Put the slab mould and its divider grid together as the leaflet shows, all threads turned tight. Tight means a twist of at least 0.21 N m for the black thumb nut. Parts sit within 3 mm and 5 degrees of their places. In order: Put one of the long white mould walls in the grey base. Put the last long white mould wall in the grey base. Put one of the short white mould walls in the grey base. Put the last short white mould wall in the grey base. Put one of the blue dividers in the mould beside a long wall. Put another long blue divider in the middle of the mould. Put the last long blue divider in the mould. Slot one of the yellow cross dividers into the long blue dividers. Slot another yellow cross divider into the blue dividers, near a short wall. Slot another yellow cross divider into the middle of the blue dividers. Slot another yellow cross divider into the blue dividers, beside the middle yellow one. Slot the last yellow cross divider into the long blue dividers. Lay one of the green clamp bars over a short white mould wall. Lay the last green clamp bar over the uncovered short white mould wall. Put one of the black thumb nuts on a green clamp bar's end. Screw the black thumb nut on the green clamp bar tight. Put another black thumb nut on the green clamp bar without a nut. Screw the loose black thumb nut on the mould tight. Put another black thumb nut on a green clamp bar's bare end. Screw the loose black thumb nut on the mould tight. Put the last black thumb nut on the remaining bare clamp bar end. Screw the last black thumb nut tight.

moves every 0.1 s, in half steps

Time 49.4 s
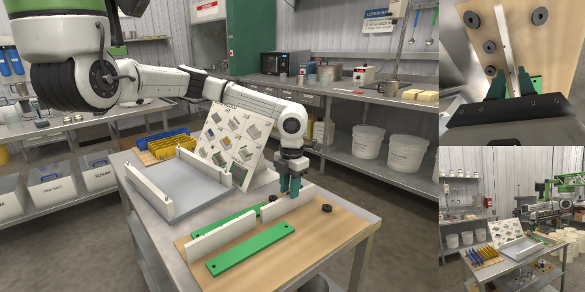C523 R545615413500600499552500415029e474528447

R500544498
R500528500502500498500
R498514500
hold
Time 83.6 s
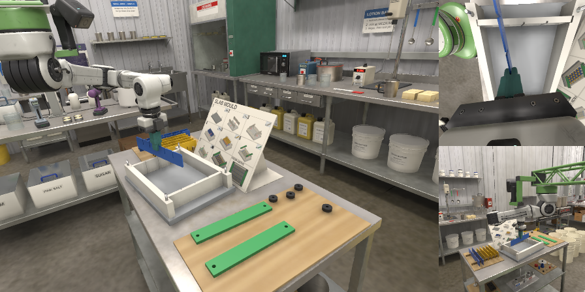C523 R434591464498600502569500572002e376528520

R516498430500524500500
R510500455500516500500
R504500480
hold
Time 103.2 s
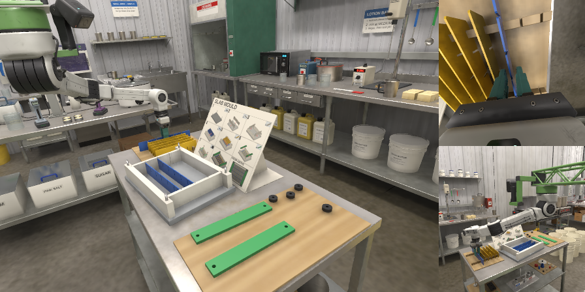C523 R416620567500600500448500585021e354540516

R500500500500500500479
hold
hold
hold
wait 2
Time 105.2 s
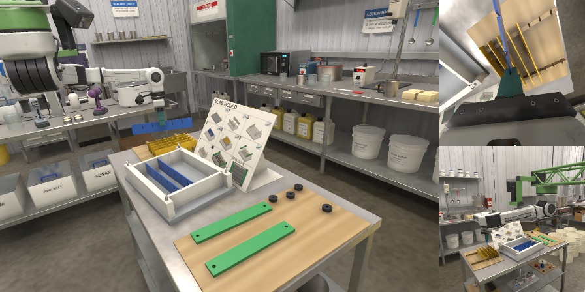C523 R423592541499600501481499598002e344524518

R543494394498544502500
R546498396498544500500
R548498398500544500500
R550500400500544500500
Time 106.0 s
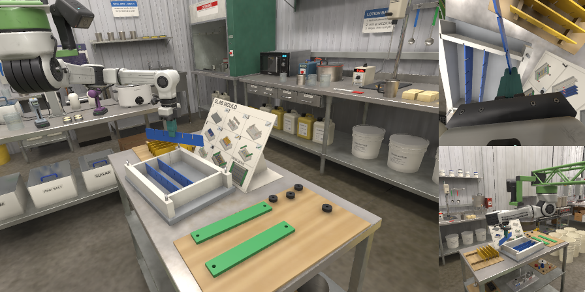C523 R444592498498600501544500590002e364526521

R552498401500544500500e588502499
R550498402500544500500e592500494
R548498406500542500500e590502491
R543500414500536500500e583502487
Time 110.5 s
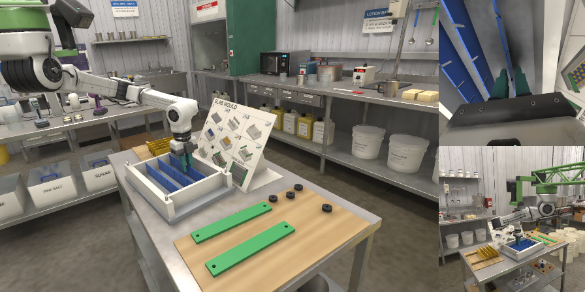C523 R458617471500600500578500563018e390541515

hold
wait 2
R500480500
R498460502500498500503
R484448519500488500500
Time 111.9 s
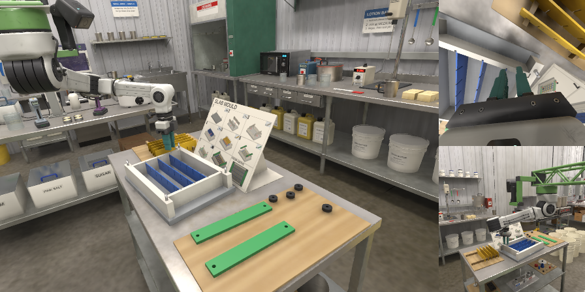C523 R436606504500600500527500596021e357534518

R456500594500454500500e443494491
R462500597500452500500e459490493
R468498599500452500500
R478500600500454502500
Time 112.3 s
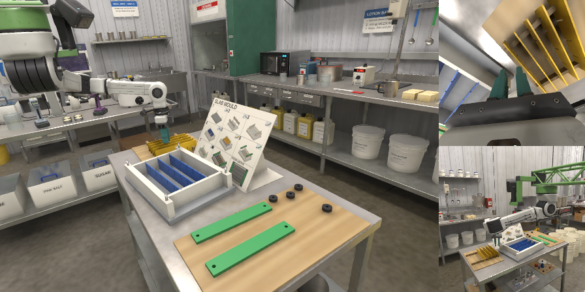C523 R428606524500600499493501600021e347533517

R486500601502454502500
R496500601502456500500
R506500602502456500500
R514504593500460500500e545496510
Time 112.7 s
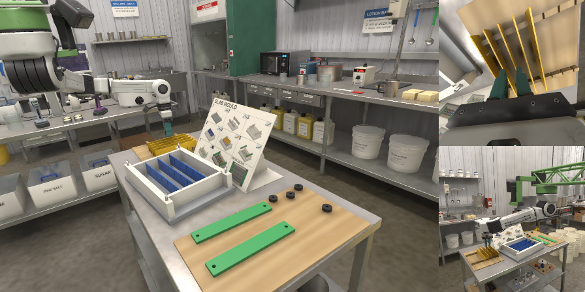C523 R427606544500600500464500593021e350534517

R519506581500468500500
R517508557502478500500
R513512533502488500500
R507508513502494500500
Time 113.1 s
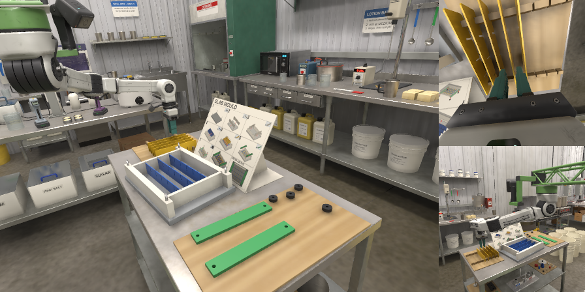C523 R430608557500600499448501585021e359534519

hold
R500500500
hold
hold
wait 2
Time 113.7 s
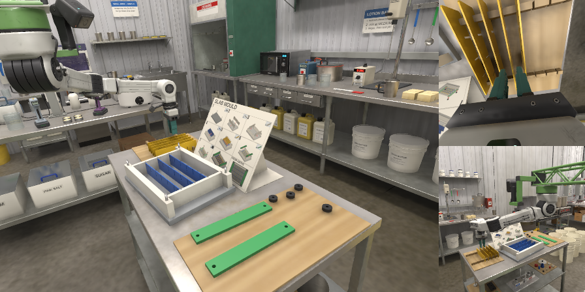C523 R431608557500600500448500585021e359535519

R500514500
R500530500
R500544498
R498548500
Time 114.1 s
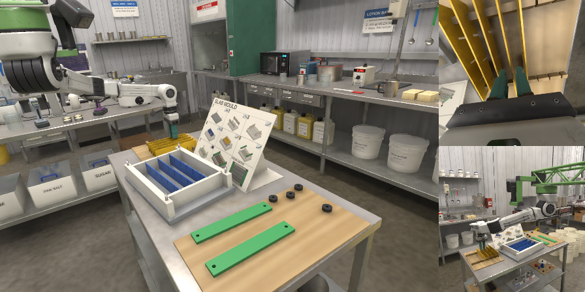C523 R431615557500600500448500585021e360538518

R500540500
R500526500
R500512498
R500504500
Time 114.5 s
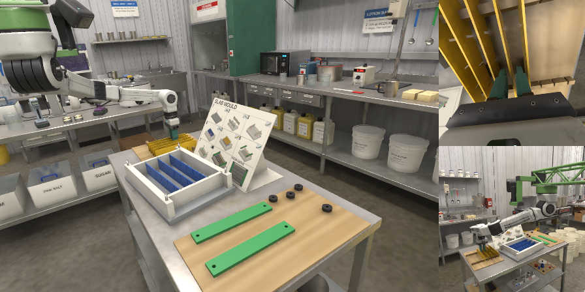C523 R430620557500600500448500585021e361541517

hold
R500498500500500500479
hold
hold
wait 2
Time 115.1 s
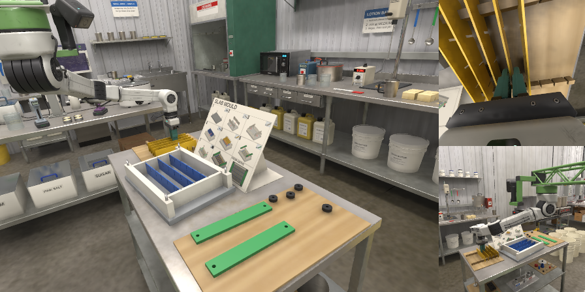C523 R430620557500600500448500585010e361541517

hold
hold
hold
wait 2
R500478500
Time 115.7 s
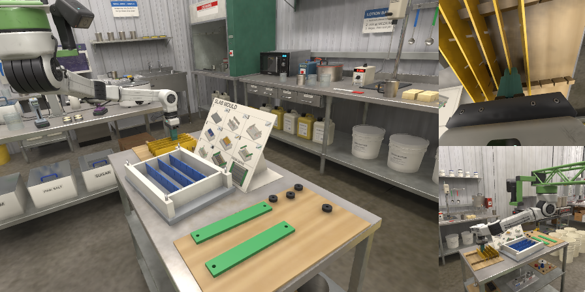C523 R430620557500600500448500585002e361541517

R500454500e487470507
R500424498e483454511
R501408490e481450512
R507408463e477456508
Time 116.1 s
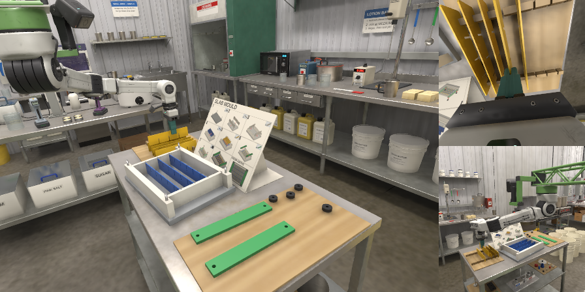C523 R431606556500600500448500585002e358533519

R512422431500498500500e474464504
R516442408500496502500e480476502
R516460398498494502500e488486501
R519478392496494500500e496496500
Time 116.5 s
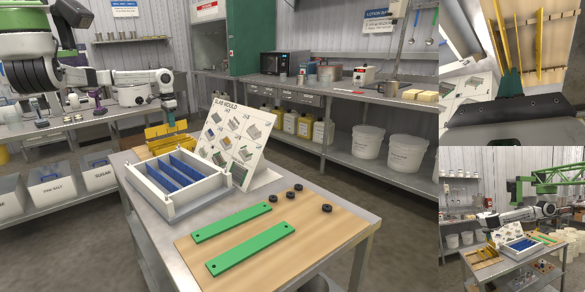C523 R434593539499600501445499584002e354528519

R519486388498494500500
R521494386498496502500
R521498388498496502500
R521500388498494500500e528510502
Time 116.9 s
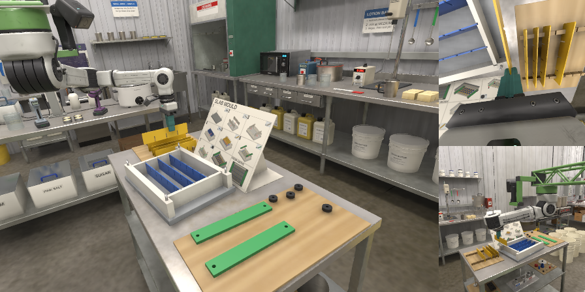C523 R437591518499600500443499582002e356529519

R519500386498494500500
R519500388498496502500
R519500390498496502500
R519500394498494500500e554514500
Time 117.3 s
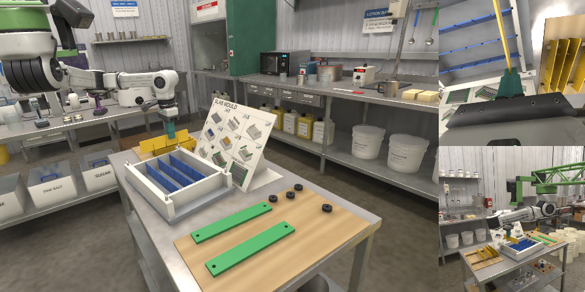C523 R442591492498600499439499579002e365532520

R518500404
R512498429498498500500
R506498455498498502500
R502498478
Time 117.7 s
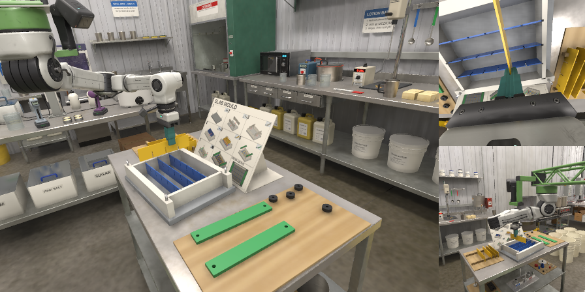C523 R445591476498600498437500578002e375534519

R501500492
hold
hold
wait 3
R500518500502500498500
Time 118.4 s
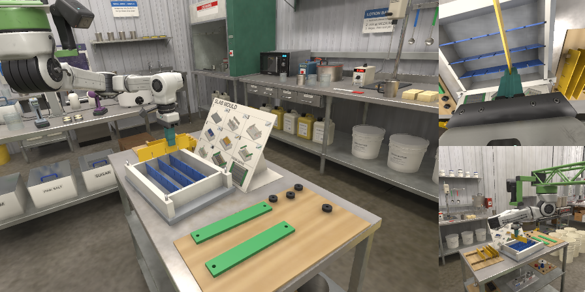C523 R445591475498600498437500578002e376535519

R502538500
R502548500502500498500
R500546500502500498500
R500536500
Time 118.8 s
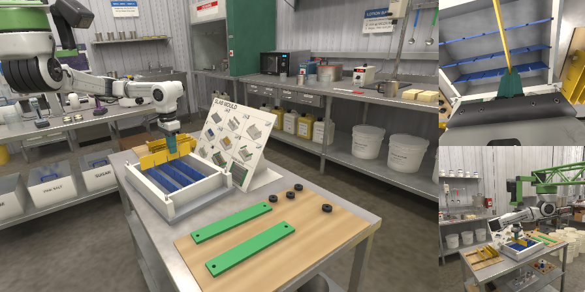C523 R445600475499600499437500578002e374540517

R500526500502500498500
R500528500e498508498
R500536500
R500546500
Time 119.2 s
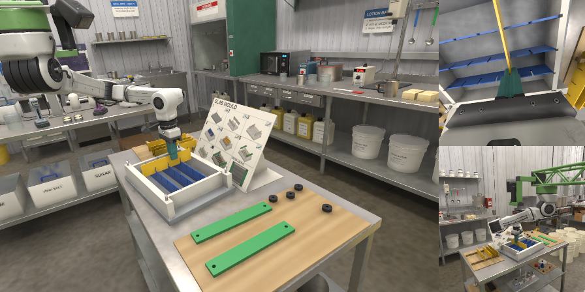C523 R445606475500600500437500578002e374543517

R500552500
R498542500
R498528500
R500512500
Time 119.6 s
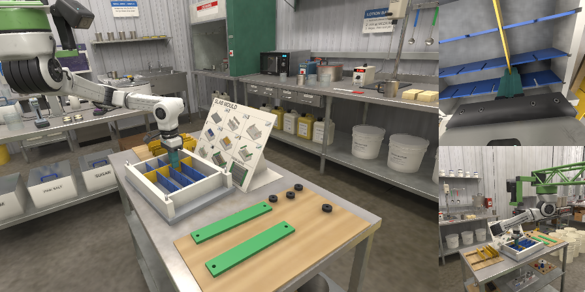C523 R445616476500600500437500578002e373547515

R500504498
hold
hold
R500502500500500500516
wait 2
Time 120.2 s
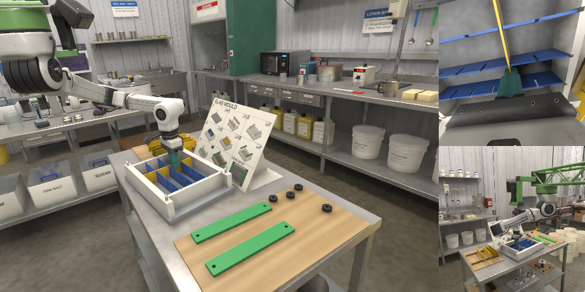C523 R445617475500600500437500578002e373548515

hold
hold
hold
hold
hold
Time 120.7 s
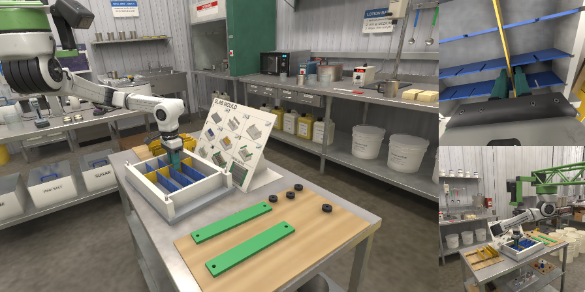C523 R445617476500600500437500578018e373548515

R500478500
R496458504500500500503
R484450529e475464514
R473454556500502500500e451456516
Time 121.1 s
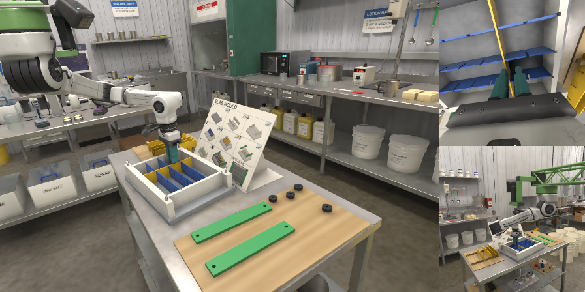C523 R443609480500600500437500578018e371544516

R465470581500504500500e433462512
R464488595500504500500e430474504
R466498603500504500500e436476501
R471500605500506500500e448476500
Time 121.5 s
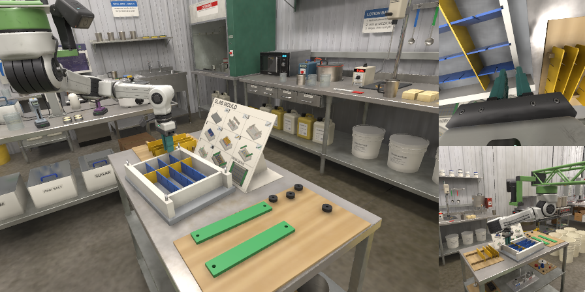C523 R436606500500600500440500580021e357537518

R477500606e460480499
R481500608500504500500e472484498
R483500608500504500500e482486499
R485498608500504500500
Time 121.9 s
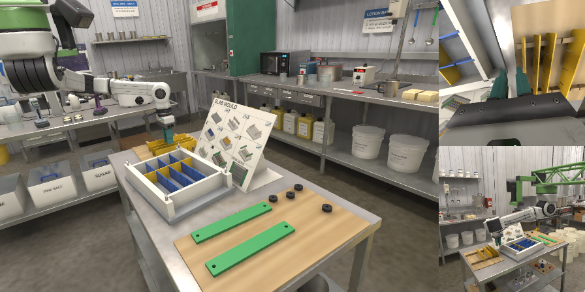C523 R432606520500600499442501582021e351533517

R489498609502504500500
R491500607502504500500
R489500607502506500500e514492505
R489500607e523492506
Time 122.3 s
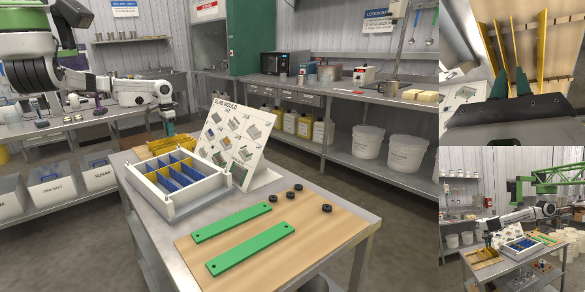C523 R429606546500600500446500584021e352532518

R488502599502504500500e527494506
R487506587500504500500e531498505
R489508565
R493510541502502500500
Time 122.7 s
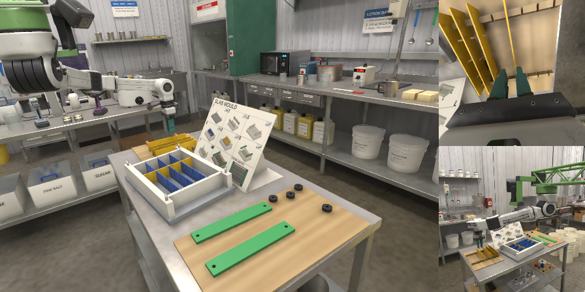C523 R427608562500600499447501585021e358531519

R497506516
hold
hold
hold
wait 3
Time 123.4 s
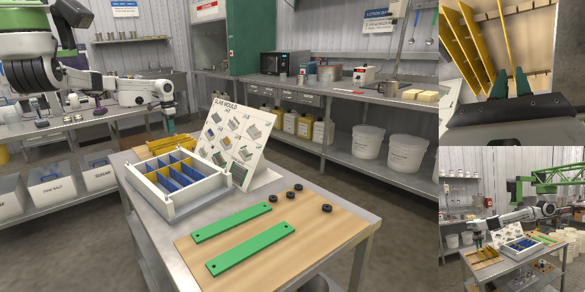C523 R426608564500600500448500585021e359532519

R500514500
R500530500
R500544500
R500548500
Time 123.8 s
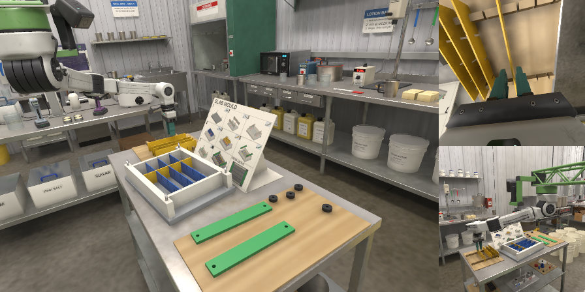C523 R426614564500600500448500585021e360535519

R500542498
R500526500
R500512500
hold
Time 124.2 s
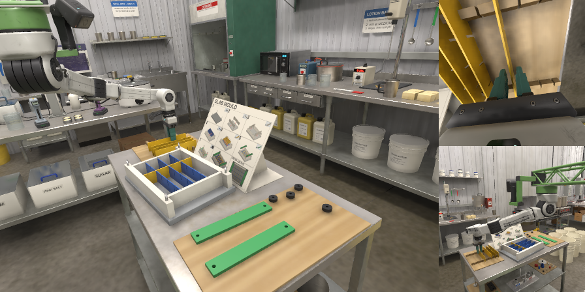C523 R426620564500600500448500585021e362539518

hold
R500498500500500500479
hold
hold
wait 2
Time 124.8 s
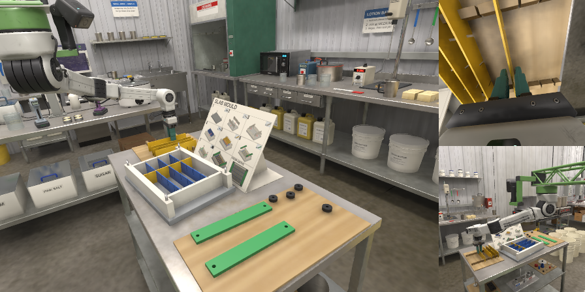C523 R426620564500600500448500585013e362539518

hold
hold
hold
hold
hold
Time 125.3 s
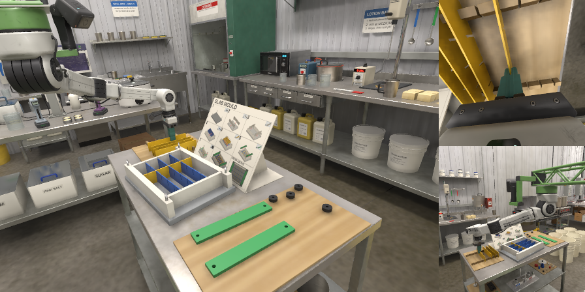C523 R426620564500600500448500585002e362539518

R500480500
R500454500e489472507
R500426498e485456511
R499410492e479450510
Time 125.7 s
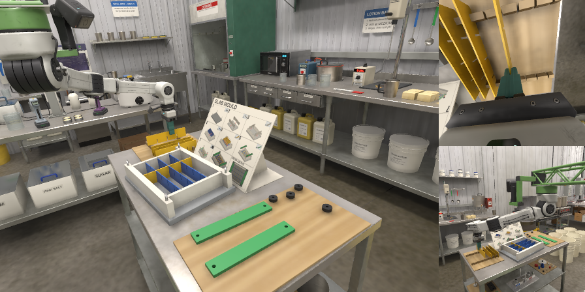C523 R426609563500600500448500585002e360534519

R505410465500498500500e470454506
R509422437498496500500e466458503
R511442413498496502500
R512458401498496502500
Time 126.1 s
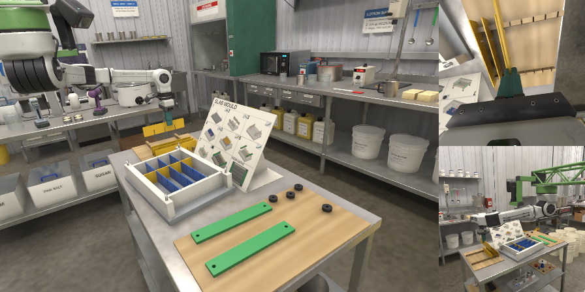C523 R428595552500600500446500584002e353525520

R515474392498494502500
R515484392498494500500e490496499
R515492390498494500500e500498500
R515498388e504506500
